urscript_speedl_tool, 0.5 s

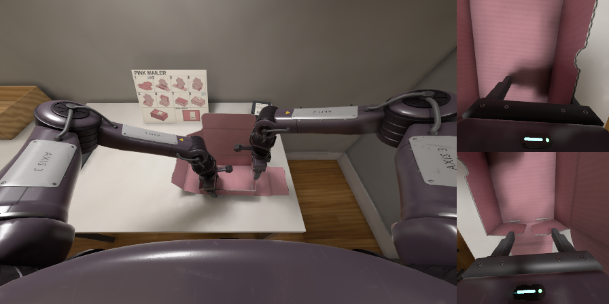R 121 598 338, 1 100 1, 2 -1 100, 78. L -60 675 290, 15 99 2, -3 3 -100, 90. Base. Head 0 54. Camera 689, 0 81 58, 100 0 0

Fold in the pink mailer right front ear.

speedl(in_tool([0.000, -0.018, 0.028, 0.00, 0.00, 0.00]), a=5) # right
rq_move(74) # right
speedl(in_tool([0.004, 0.003, -0.022, 0.00, 0.00, 0.00]), a=5) # left
rq_move(47) # left
set_base([0.000, -0.001, -0.002])
set_head([0.00, 0.00])
